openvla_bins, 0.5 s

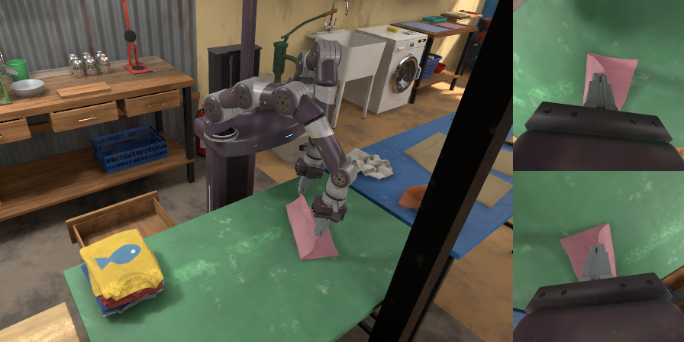R 203 195 1191, -23 82 52, -97 -14 -21, 2. L 171 70 1383, -22 83 51, 97 14 20, 2. Base. Camera 1709, 6 -84 -55

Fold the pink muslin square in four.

142 142 139 127 125 134 0 141 142 139 128 124 134 0 128 128 128
